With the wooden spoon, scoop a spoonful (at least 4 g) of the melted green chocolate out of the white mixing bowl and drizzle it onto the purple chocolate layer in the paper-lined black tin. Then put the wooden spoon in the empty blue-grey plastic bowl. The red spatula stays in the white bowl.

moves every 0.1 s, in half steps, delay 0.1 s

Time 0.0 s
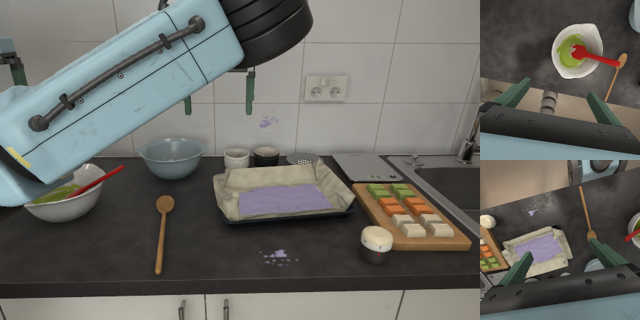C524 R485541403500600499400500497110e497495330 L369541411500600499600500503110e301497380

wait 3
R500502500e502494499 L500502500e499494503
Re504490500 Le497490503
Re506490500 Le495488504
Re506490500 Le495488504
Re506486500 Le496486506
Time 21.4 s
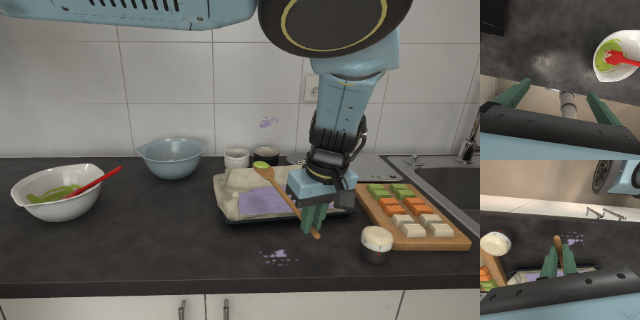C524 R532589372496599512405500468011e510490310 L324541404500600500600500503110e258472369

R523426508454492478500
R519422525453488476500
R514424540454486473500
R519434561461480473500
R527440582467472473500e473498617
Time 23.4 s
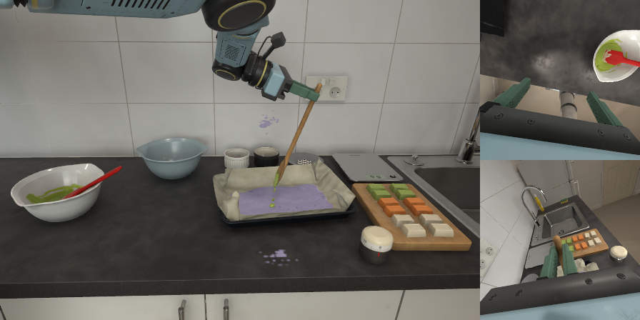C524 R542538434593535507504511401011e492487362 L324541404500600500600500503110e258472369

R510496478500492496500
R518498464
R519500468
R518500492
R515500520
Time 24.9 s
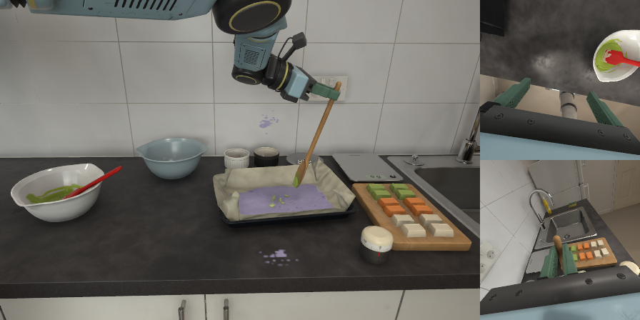C524 R554537431594532513510511401011e497488357 L324541404500600500600500503110e258472369

R497502536
R491502530
R482500508
R478498488
R480498482
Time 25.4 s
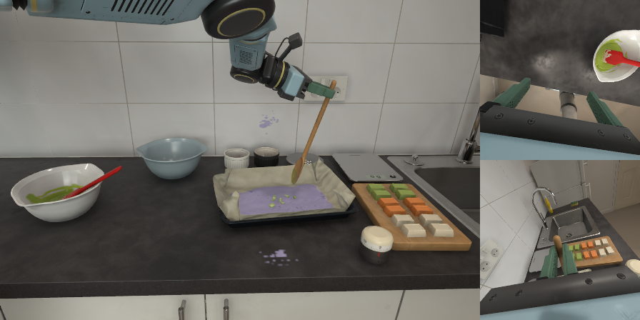C524 R552537437594532513510511401011e492490363 L324541404500600500600500503110e258472369

R486498488
hold
hold
hold
hold
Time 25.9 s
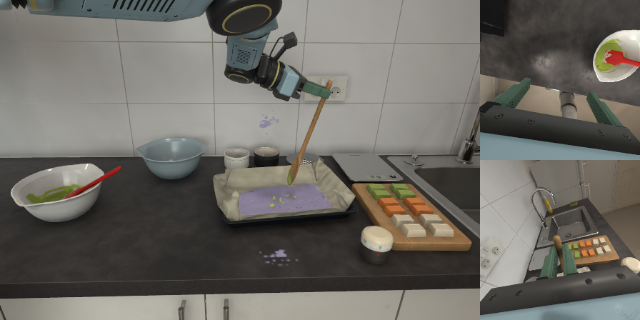C524 R550537435594532513510511401011e494489360 L324541404500600500600500503110e258472369

hold
hold
hold
hold
hold
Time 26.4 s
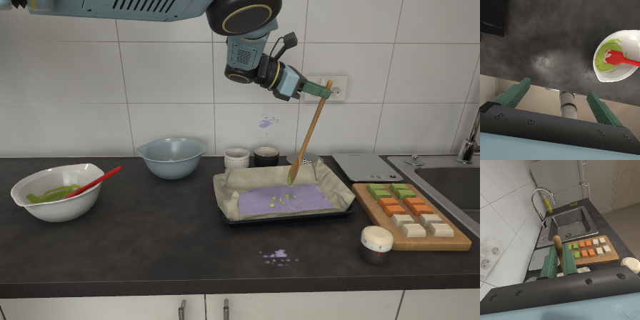C524 R550537435594532513510511401011e494489360 L324541404500600500600500503110e258472369

hold
hold
hold
hold
hold
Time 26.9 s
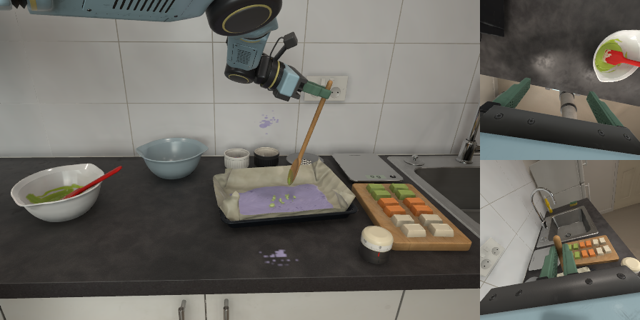C524 R550537435594532513510511401011e494489360 L324541404500600500600500503110e258472369

hold
hold
hold
hold
hold
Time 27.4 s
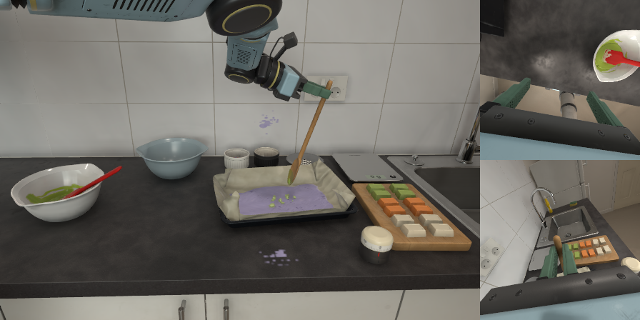C524 R550537435594532513510511401011e494489360 L324541404500600500600500503110e258472369

R494490492503494501500
R488476488503486503500
R477454475506476504500
R466438464509470507500
R464440446513474516500
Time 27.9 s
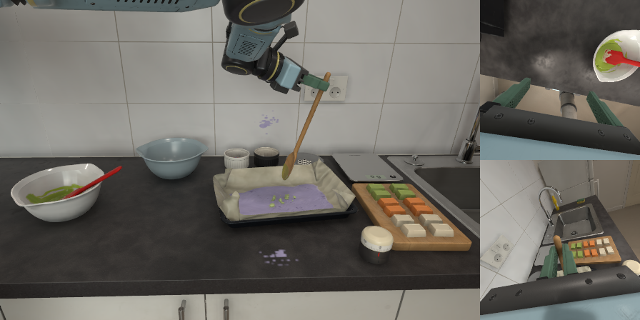C524 R546531431590534526523514404011e500486351 L324541404500600500600500503110e258472369

R464454428514486524500
R476488417512506534500
R485520417506524541500
R485538417502532542500
R481544419501532543500
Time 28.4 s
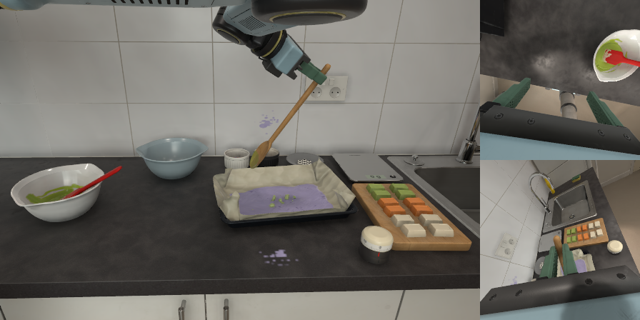C524 R539527411578554530514530406011e509487324 L324541404500600500600500503110e258472369

R477552414501532545500
R466556408503532544500
R456560410501530545500e498528442
R442562413501528545500
R421558435498522542500
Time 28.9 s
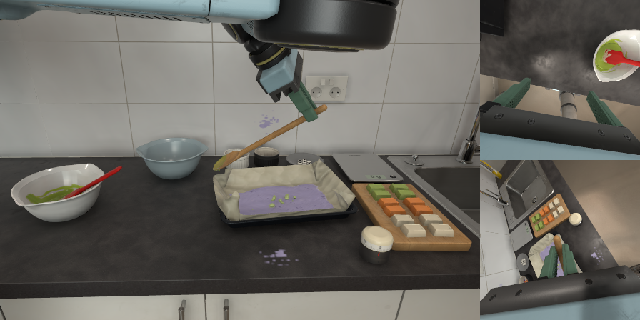C524 R529541388556582512475531408011e510492310 L324541404500600500600500503110e258472369

R398546453492516534500
R382530482490508522500
R377512512485500511500
R376496534483494501500
R377486549482490494500
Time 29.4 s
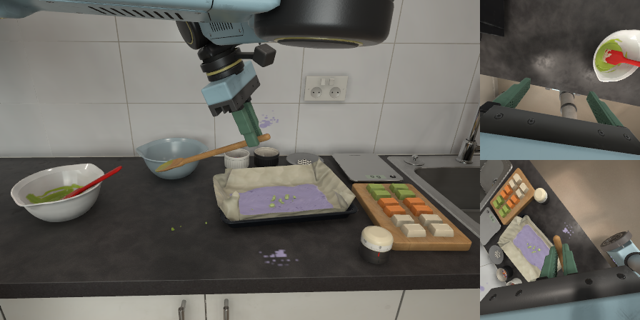C524 R501549382539592500462517409011e510491312 L324541404500600500600500503110e258472369

R380484554482488492500e465442655
R377480553483488490500
R378480551485490489500
R375484548485490489500
R375490543486490488500e400474628
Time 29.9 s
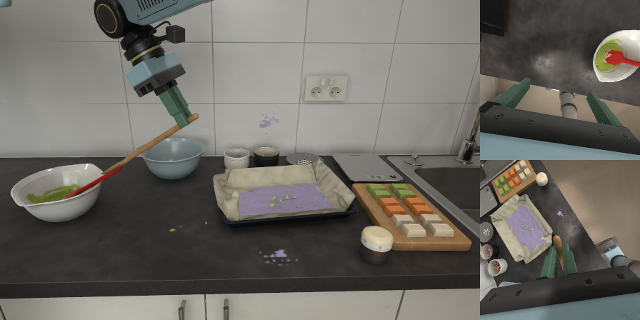C524 R468544397549587490472505404011e499478352 L324541404500600500600500503110e258472369

R379500537489490489500e389484613
R391510524492492490500e400494587
R408516508496494491500
R438516502498496494500
R465514499499498498500
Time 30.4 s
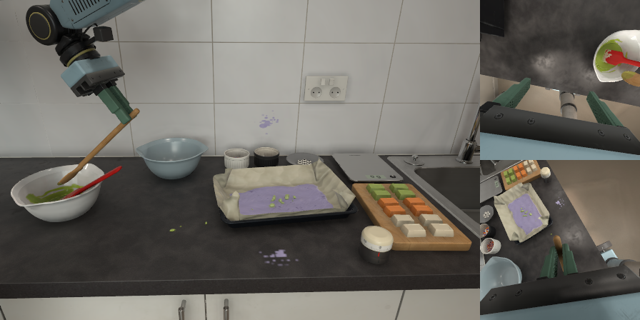C524 R439545404558580487479500402011e472475380 L324541404500600500600500503110e258472369

R487510499
hold
R500498500
R500498500
hold
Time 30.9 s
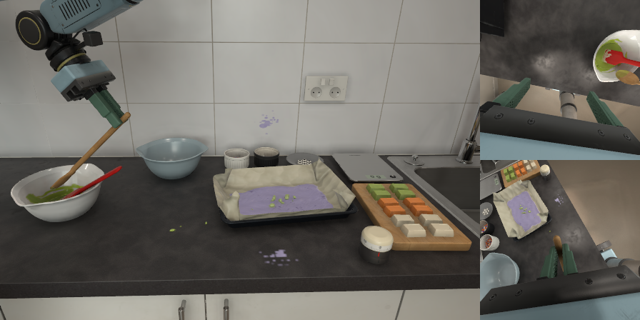C524 R436547404559580488479500402011e467476383 L324541404500600500600500503110e258472369

hold
R482502503496502486500e455490521
R463508505494504474500e410492539
R458520502496504474500e409510538
R467530503496504480500e431528527
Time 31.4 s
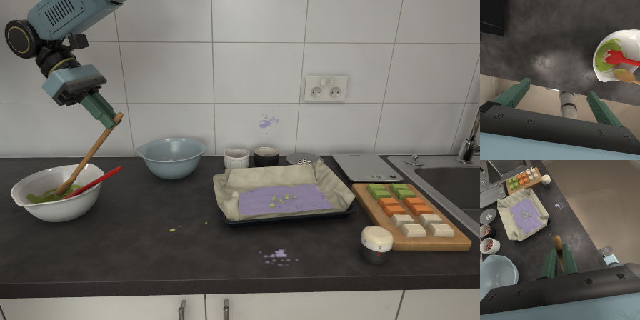C524 R432548404568572484477500403011e458475387 L324541404500600500600500503110e258472369

R481536506496502486500e445530519
R487534510498500490500e460530512
R496532517498498496500e475528508
R500528526500494500500e486516504
R517534541502488510500 Le499494498
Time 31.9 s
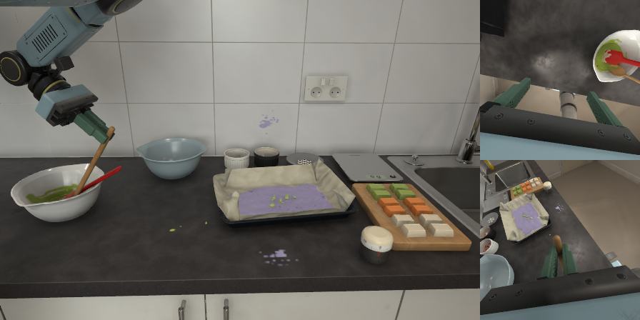C524 R427557408574564482477500403011e445482392 L324541404500600500600500503110e258472369

R524544548505484522500
R508580536508486544500e565536484 Le503492501
R483620511510490565500e582556474
R486598488510494565500e597544462
R505558470507498560500e609520448 Le497506499
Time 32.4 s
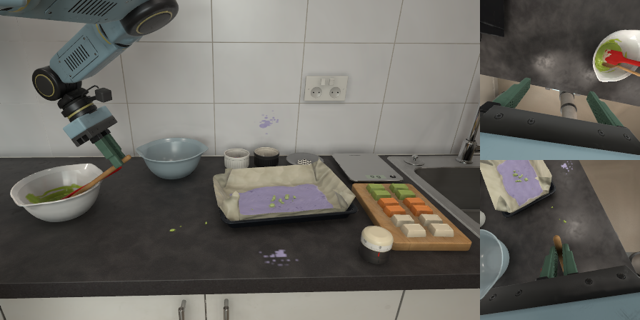C524 R429578415548587494487500401011e456490389 L324541404500600500600500503110e258471369

R530546457506500567500
R539554458508500577500
R533554475507500575500
R517542495508500562500
R510512504505502533500
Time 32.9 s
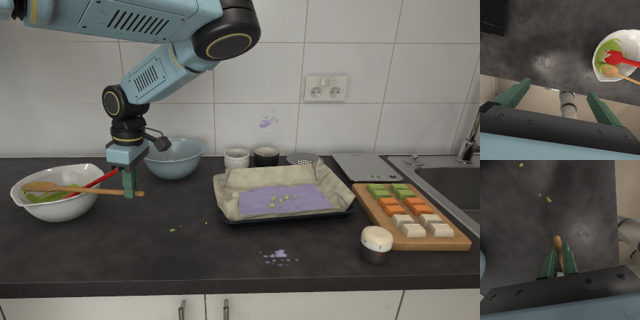C524 R436592407487599501489499401011e488497367 L324541404500600500600500503110e258471369

R509490505
hold
hold
hold
R500500500
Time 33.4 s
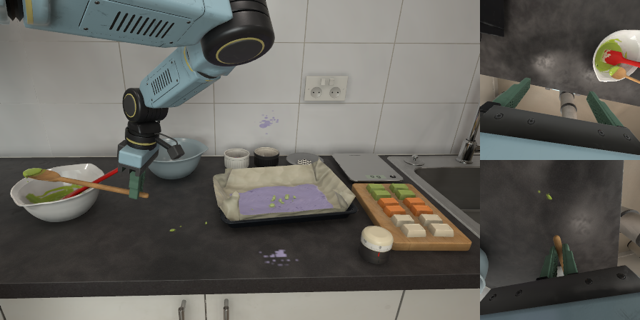C524 R437592407479598503488500401011e493498361 L324541404500600500600500503110e258471369

hold
hold
hold
hold
hold
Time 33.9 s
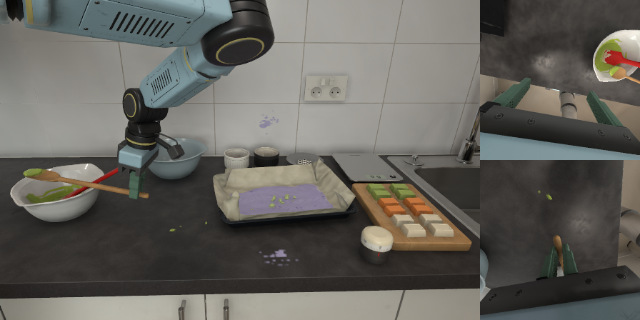C524 R437592408479598502488500401011e493498361 L324541404500600500600500503110e258471369

hold
hold
hold
hold
hold
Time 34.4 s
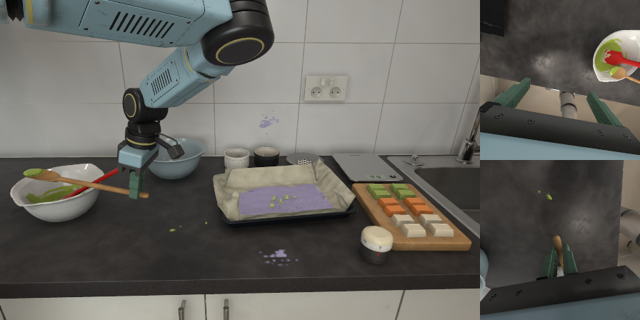C524 R437592408479598502488500401011e493498361 L324541404500600500600500503110e258471369

R507496497500502500500
R518492492500504500500
R537490480501510502500
R554490473502514504500
R570490460500520506500
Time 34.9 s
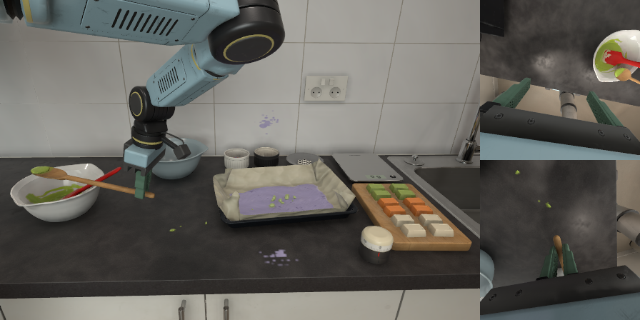C524 R443590405479598504483500402011e496497357 L324541404500600500600500503110e258471369

R584482452500524504500
R592480451502526504500
R592480455502526504500
R589486454502528504500
R587492459502528504500
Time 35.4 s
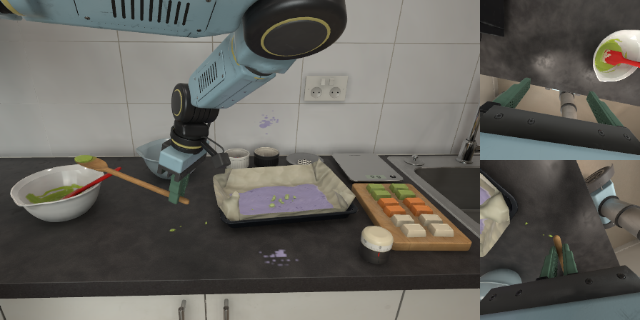C524 R466585392476597510461500408011e507493333 L324541404500600500600500503110e258471369

R586492462501528502500
R586492467500528500500
R583496470500528500500
R580498473500528500500e499496451
R580502478500528500500e498498458
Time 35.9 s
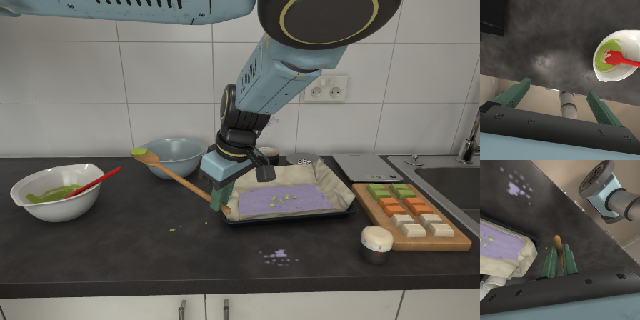C524 R489584382479596517438500422011e510489314 L324541404500600500600500503110e258471369

R575506477500528500500e498500468
R574508480499528498500e498496475
R572510481497528499500e498500486
R572514485497526499500e500502494
R570518486497526499500
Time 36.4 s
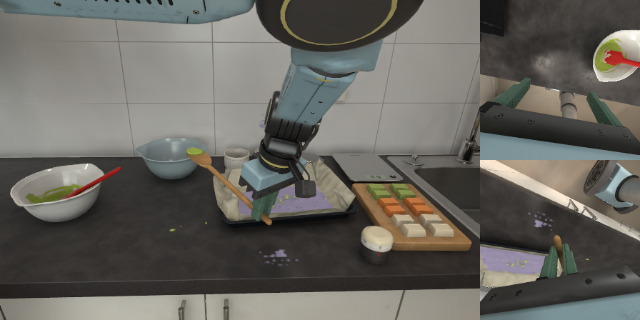C524 R509586376484596521420500440011e510489305 L324541404500600500600500503110e258471369

R564518487497528497500
R561518490497528497500
R564522493497526497500
R563516495494524496500
R552490494481518491500
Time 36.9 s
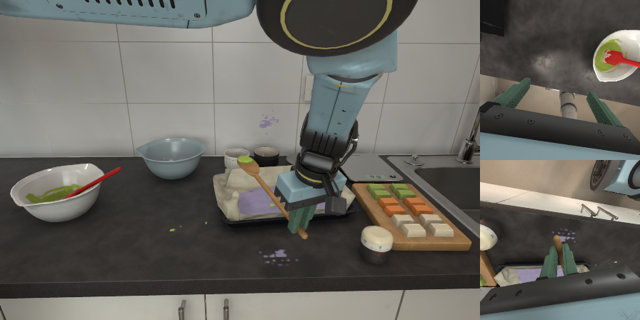C524 R526591373491597521407500462011e510490308 L324541404500600500600500503110e258472369

R544464492468508485500
R529442497459500480500
R518426506454494478500
R518422523453488476500
R521426539455484475500
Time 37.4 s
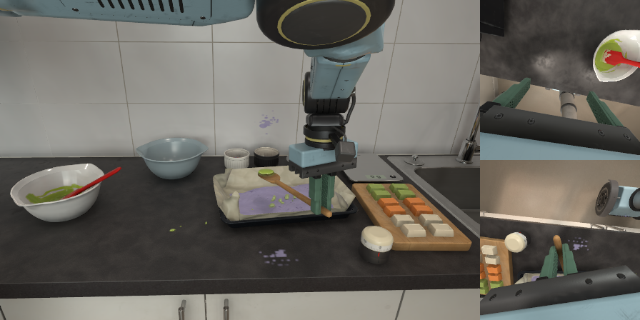C524 R535578373508599488406503465011e510490316 L324541404500600500600500503110e258472369

R521432561461480473500
R527438582465474473500e472502616
R526444593469470472500e460498623
R522446595472468470500
R523450577475464471500
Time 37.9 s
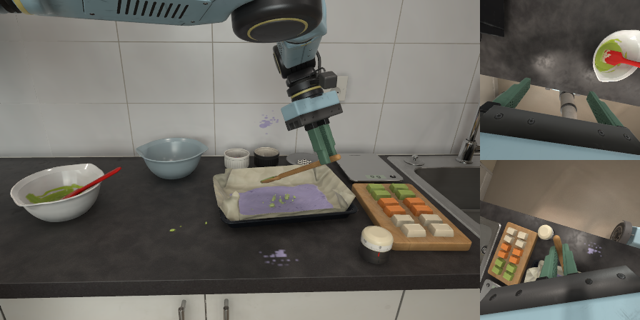C524 R542561392536585460418509444011e504491343 L324541404500600500600500503110e258471369

R526450556480460472500
R524452546481456471500
R519456540484456472500
R509460544486456471500
R502464547488458472500
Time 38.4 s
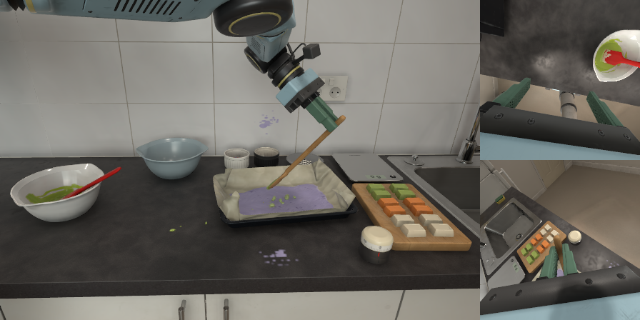C524 R548548406570563467447514416011e497489355 L324541404500600500600500503110e258471369

R492468568489458474500
R483472585492456475500e481492532
R478476594493456477500e476492532
R478478587495456478500e483496527
R480482571496460480500
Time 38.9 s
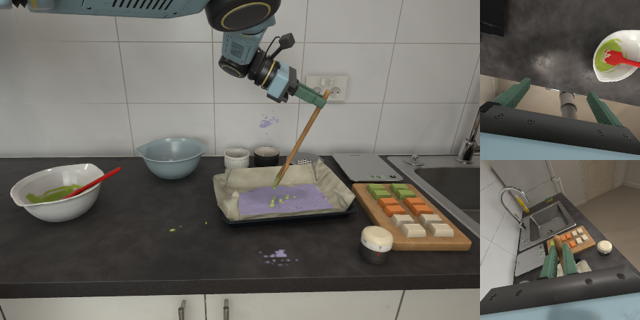C524 R544540427591542495488513402011e494488360 L324541404500600500600500503110e258472369

R482486551497464482500
R498490516498478490500
R509496481500492496500e525506466 Le500498500
R517498463
R520500466
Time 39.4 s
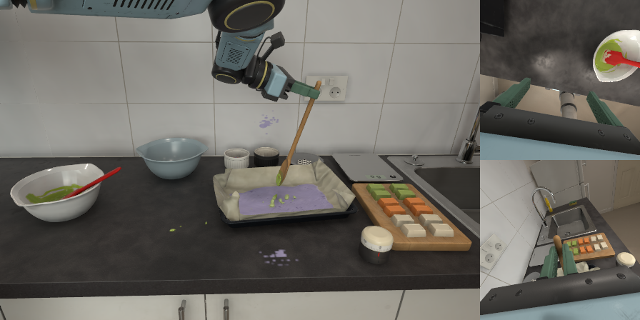C524 R543537432594532514511511401011e495488359 L324541404500600500600500503110e258471369

R518500492
R513500521
R508500536
R508502536
R513500521
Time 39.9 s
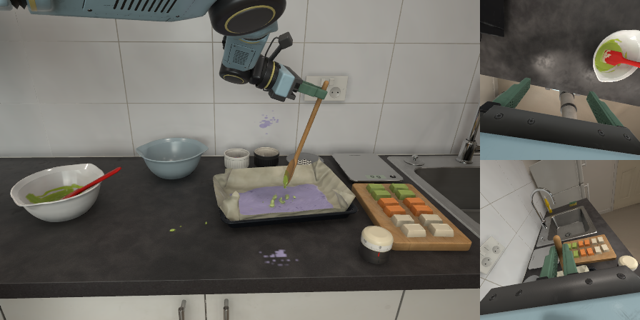C524 R547537434594532513510511401011e495489358 L324541404500600500600500503110e258471369

R516500502
R519500483
R519500473
R522498474
R520498485
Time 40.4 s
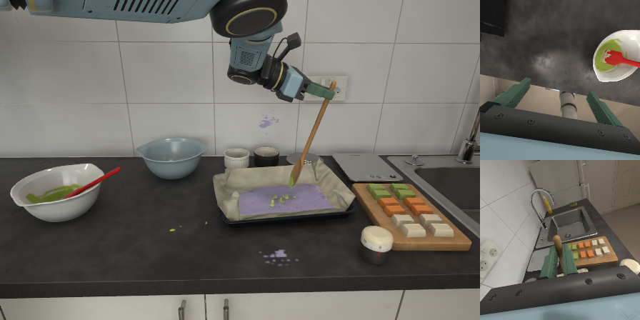C524 R552537432594532513510511401011e496489358 L324541404500600500600500503110e258471369

R514500507
R508502529
R500502537
R493500529
R483500507
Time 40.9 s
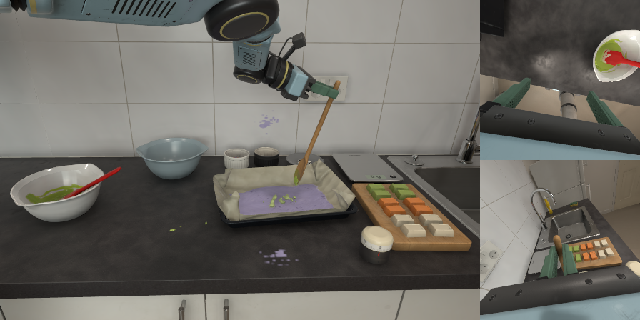C524 R555537437594532513510511401011e494491361 L324541404500600500600500503110e258471369

R476498488
R480498482
R486498488
R494500496
R497500499
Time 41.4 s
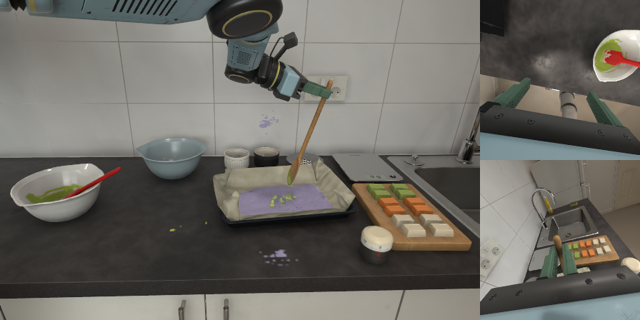C524 R550537435594532513510511401011e495490360 L324541404500600500600500503110e258471369

hold
hold
hold
hold
hold
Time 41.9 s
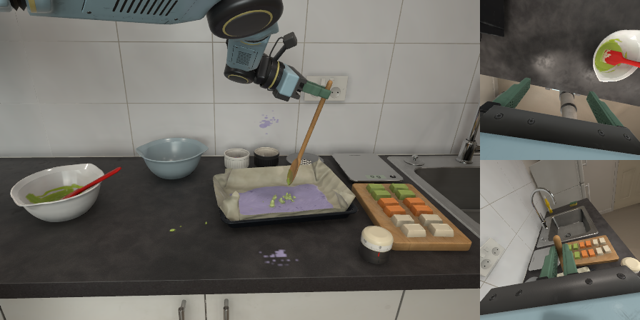C524 R550537435594532513510511401011e495490359 L324541404500600500600500503110e258471369

hold
hold
hold
hold
hold
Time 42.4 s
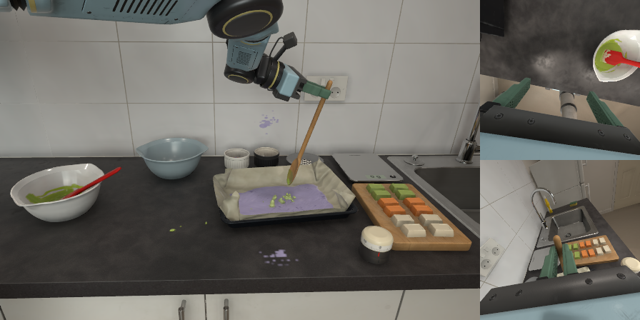C524 R550537435594532513510511401011e495490359 L324541404500600500600500503110e258471369

hold
R507502497500506504500
R514502486502512510500
R526508468506522519500
R535512449509532527500
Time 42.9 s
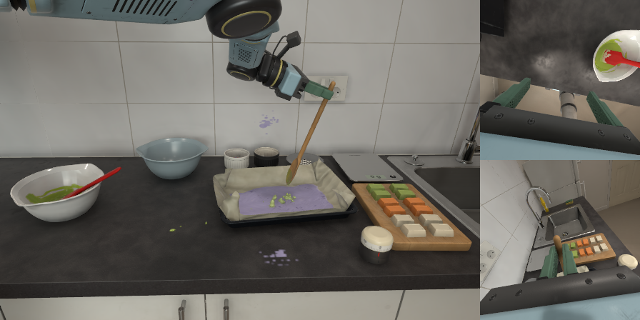C524 R551538433593536508504513401011e494490360 L324541404500600500600500503110e258471369

R535516444509538531500
R530520436511540532500e506492493
R522526428514542533500
R518528428514540533500
R508536425516538534500
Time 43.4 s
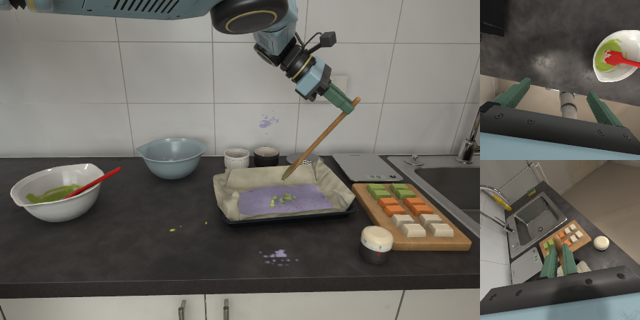C524 R559543416576562483464519409011e496489357 L324541404500600500600500503110e258471369

R500542426519536535500
R488552425524534536500
R478556427525532535500
R473564429528530536500
R467566436530528535500
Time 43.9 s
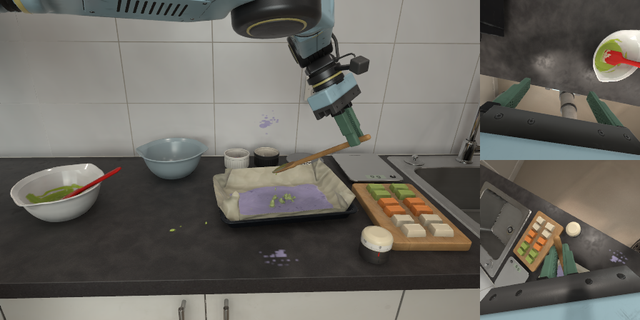C524 R556557396545587479432519429011e504490343 L324541404500600500600500503110e258471369

R457570442532528534500
R443570450532528534500
R420568468533526532500
R400562489532522526500
R394542516525514518500
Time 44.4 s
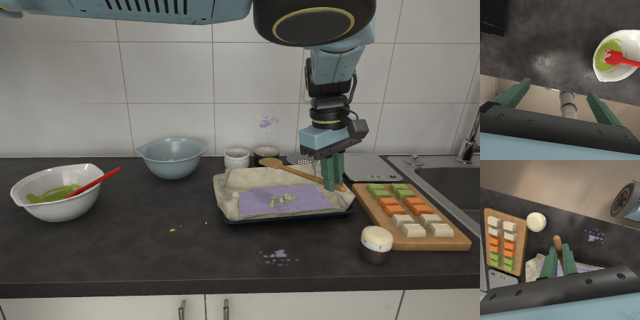C524 R540575384515599500412513454011e509490322 L324541404500600500600500503110e258471369

R390522537517508510500
R391508550510504504500
R395500555507502501500
R397498554506502500500
R399498553506502498500
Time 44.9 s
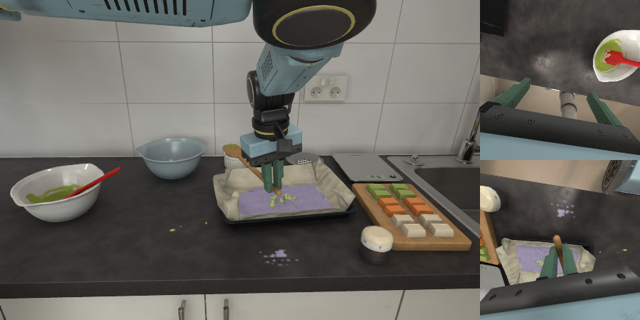C524 R512580395510599512409514462011e509490322 L324541404500600500600500503110e258471369

R405494557503500497500e489508563
R406484561498500494500e481504575
R410474565494500492500e472502590
R409474564491500489500
R411470567488500488500
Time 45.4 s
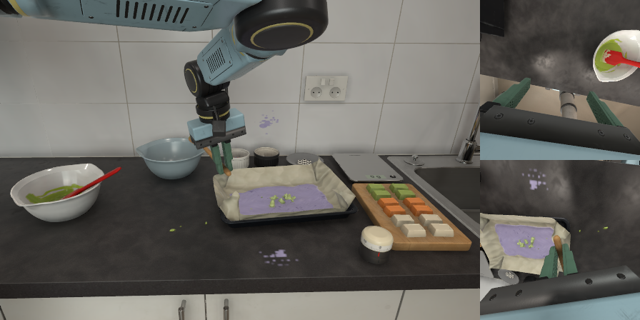C524 R487576411516598510409519462011e505492340 L324541404500600500600500503110e258471369

R412466569485500485500
R421470576478498483500
R429482575473498481500
R448496567468498481500
R467508557467498483500
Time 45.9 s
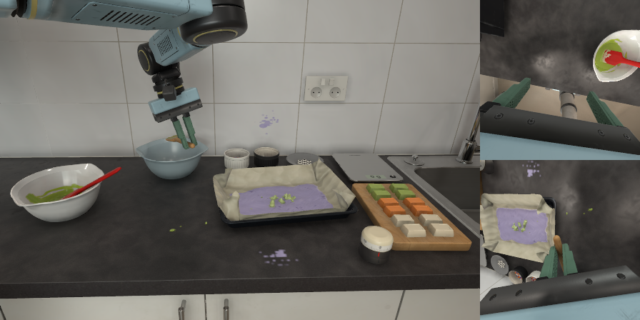C524 R466569431531595491413524457011e485493371 L324541404500600500600500503110e258471369

R478516546470500486500
R486520538476500490500
R491524530484498492500
R497526519491498495500
R499526507497500497500
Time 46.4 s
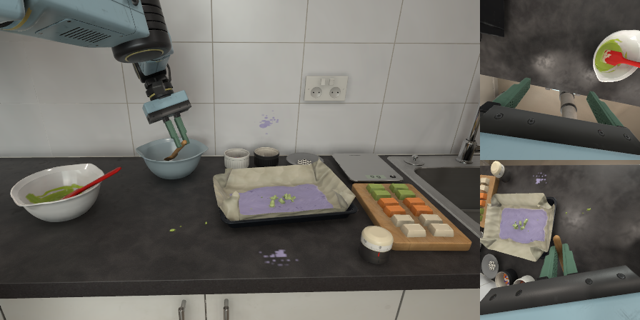C524 R460574441540586469415521451011e453502388 L324541404500600500600500503110e258471369

R501524502
R500520500
R502514499
R503508501
R503504501
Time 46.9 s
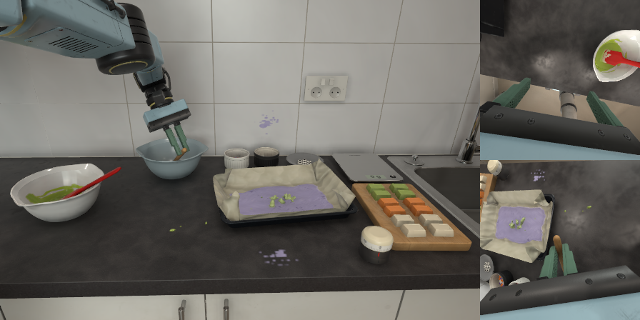C524 R460579442540586469415522451011e446507389 L324541404500600500600500503110e258471369

hold
hold
R500500500497500499525
hold
hold
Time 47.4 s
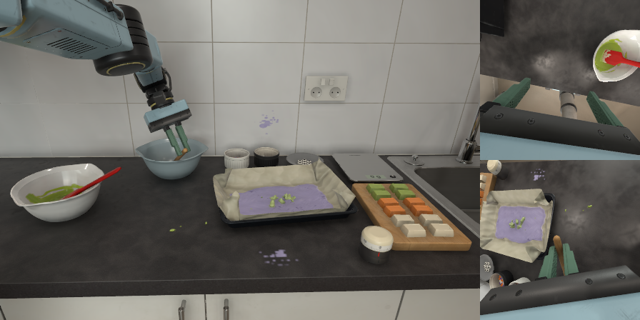C524 R461579442540586468415522451021e444507389 L324541404500600500600500503110e258471369

hold
R499500498500500500504
R497494499
R492486501500500500514
R486474502
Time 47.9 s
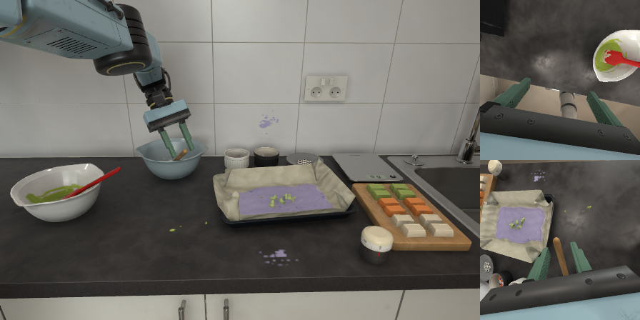C524 R460578442540586468415522451047e444507389 L324541404500600500600500503110e258471369

R479466496503500501519
R476460480503502503500e562456492
R476456462502504506524e574454485
R475458441504504509500e586456477
R475460428504504509519
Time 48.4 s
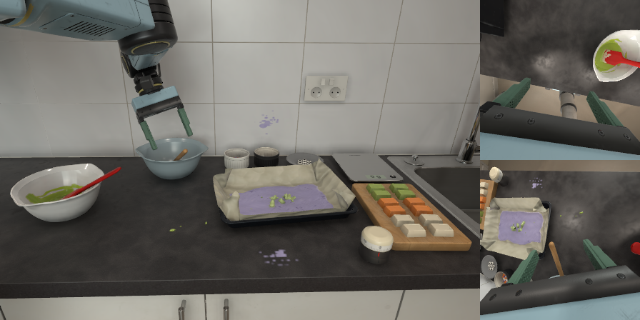C524 R454568437538587470414521453092e456499388 L324541404500600500600500503110e258471369

R479466429504504509500
R482472440504504509505
R487480458
R492488475500502504500
R495496489
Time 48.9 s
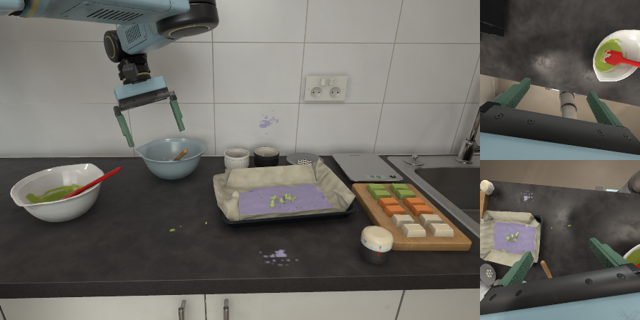C524 R449561421532591472412517455110e474492379 L324541404500600500600500503110e258471369

hold
R500500500
hold
R500500500
hold
